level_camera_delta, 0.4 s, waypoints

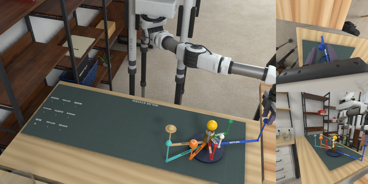R 561 899 842, 0 100 0, 10 0 -100, 36. Base. Camera 1086, 0 66 75, 100 0 0

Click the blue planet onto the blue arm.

R500434500500500500500 B500500500
